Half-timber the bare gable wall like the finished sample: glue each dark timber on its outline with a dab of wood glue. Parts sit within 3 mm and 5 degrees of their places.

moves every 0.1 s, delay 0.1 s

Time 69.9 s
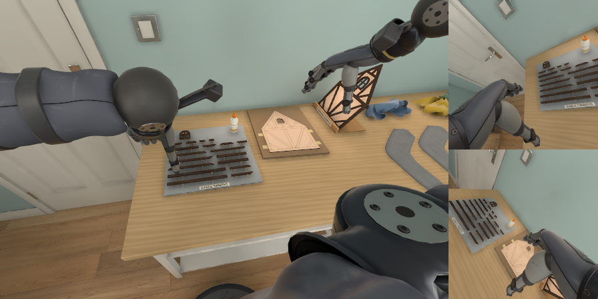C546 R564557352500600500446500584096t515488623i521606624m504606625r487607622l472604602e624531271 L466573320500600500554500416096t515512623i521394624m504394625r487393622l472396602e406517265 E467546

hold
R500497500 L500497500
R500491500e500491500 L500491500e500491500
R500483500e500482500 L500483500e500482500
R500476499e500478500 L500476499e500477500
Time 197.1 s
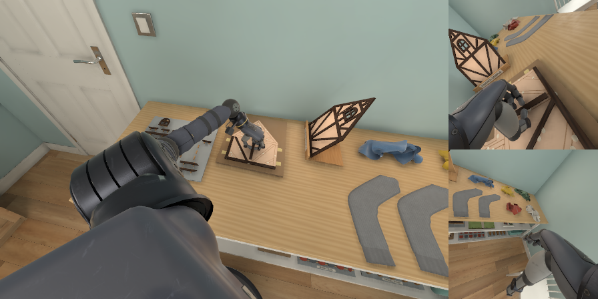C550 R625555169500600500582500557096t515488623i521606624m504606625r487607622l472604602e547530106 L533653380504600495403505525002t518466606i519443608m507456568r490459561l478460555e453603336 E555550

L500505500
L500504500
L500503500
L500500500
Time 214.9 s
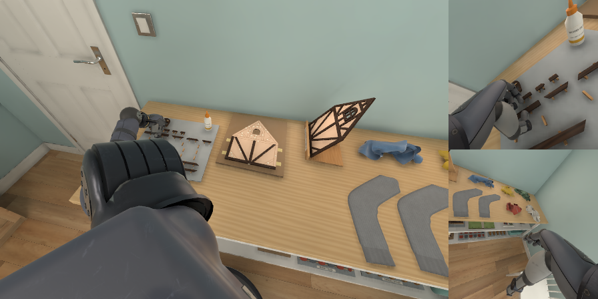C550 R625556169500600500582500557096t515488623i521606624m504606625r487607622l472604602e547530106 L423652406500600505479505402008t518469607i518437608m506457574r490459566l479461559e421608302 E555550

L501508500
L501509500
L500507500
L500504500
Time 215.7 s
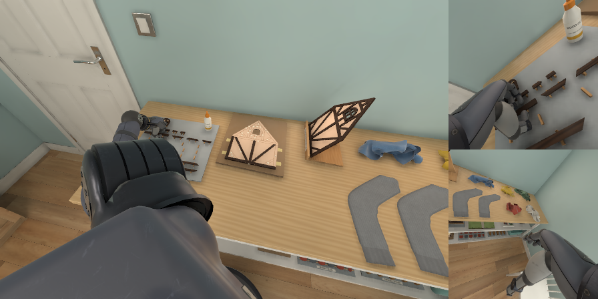C550 R625556169500600500582500557096t515488623i521606624m504606625r487607622l472604602e547530106 L424655406501600505479505402008t518469607i518437608m506457574r490459566l479461559e422608302 E555550

Lt500497500i500505500
Lt500497500i501505500
Lt500497500i501506500
Lt500497500i501505500
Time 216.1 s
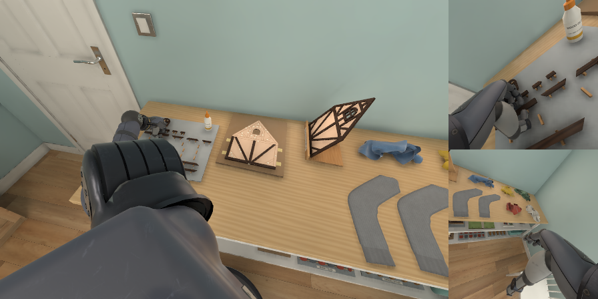C550 R625556169500600500582500557096t515488623i521606624m504606625r487607622l472604602e547530106 L424655406501600505479505402002t518466607i519442608m506457574r490459566l479461559e422608302 E555550

Lt500499500
Lt500500498i500502498r500500499
Lm500500498r500500497l500500498
Lt500497498i500503498m500500497
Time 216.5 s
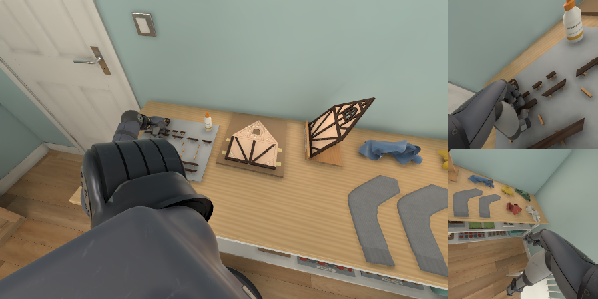C550 R625556169500600500582500557096t515488623i521606624m504606625r487607622l472604602e547530106 L424655406501600505479505402002t517467606i519444608m506457574r490459566l479461559e422608302 E555550

Lr500500497l500500497
Lm500500497r499500497
hold
hold
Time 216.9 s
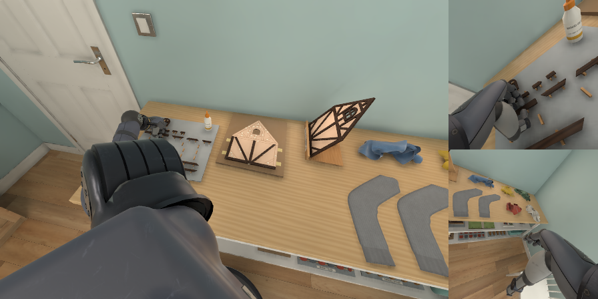C550 R625556169500600500582500557096t515488623i521606624m504606625r487607622l472604602e547530106 L424655406501600505479505402001t517466606i518443608m506457569r490460561l479461556e422608302 E555550

hold
L503494499
L508488498500502500500
L520484495501508500500m500499499r500499499l500499499
L533485491500515500500
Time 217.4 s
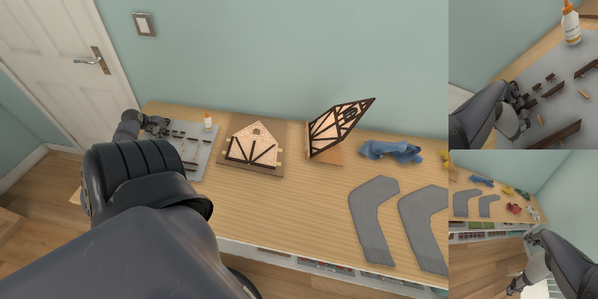C550 R625555169500600500582500557096t515488623i521606624m504606625r487607622l472604602e547530106 L426652405501600505476505403001t517466606i518443608m506457569r490460561l479461556e421608301 E555550

L546488486499519500500
L555491484499521499500
L561494482499522499500
L563496482500522499500
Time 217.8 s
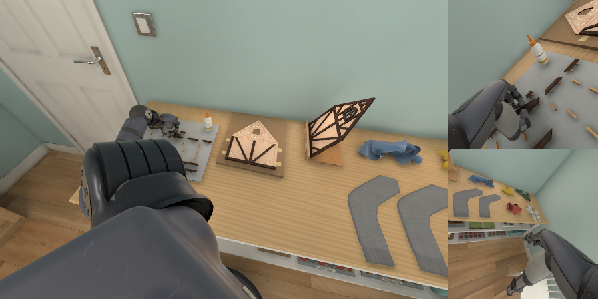C550 R625556169500600500582500557096t515488623i521606624m504606625r487607622l472604602e547530106 L447647399503600504450505414002t517466606i518443608m506456568r490459561l478460555e421608300 E555550

L564497482500521499500
L564498482499520499500
L564498482499519499500
L563499482499519499500
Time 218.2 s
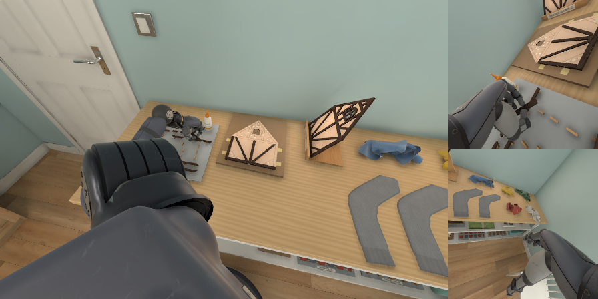C550 R625556169500600500582500557096t515488623i521606624m504606625r487607622l472604602e547530106 L478646390504600502423504436002t517466606i518443608m506456568r490459561l478460555e424610304 E555550

L563500482500519500500
L563500481500519500500
L563500481499520499500e525505521
L563501482499520499500
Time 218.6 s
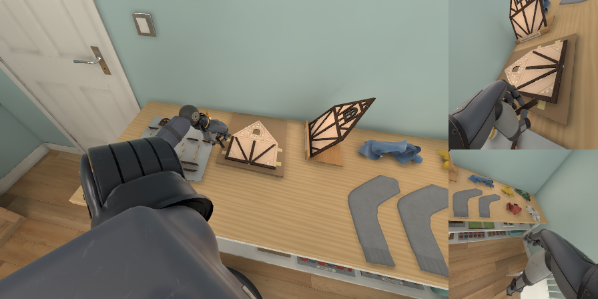C550 R625556169500600500582500557096t515488623i521606624m504606625r487607622l472604602e547530106 L502646382504600500410504457002t517466606i518443608m506456568r490459561l478460555e433611313 E555550

L563502482499520499500
L563502482500520499500
L562503482500521499500
L561505482499522499500
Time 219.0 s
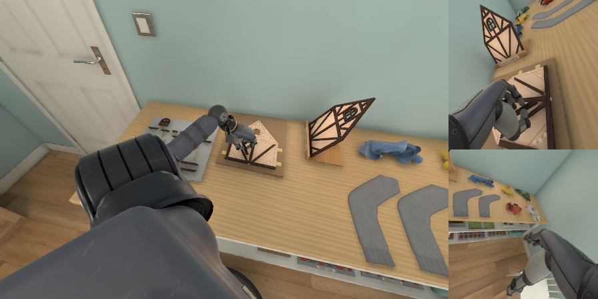C550 R625556169500600500582500557096t515488623i521606624m504606625r487607622l472604602e547530106 L530647374504600498401504487002t517466606i518443608m506456568r490459561l478460555e448612323 E555550

L556507484499521499500e548502515
L548508486499520499500
L535510489500517499500
L523510493500512499500
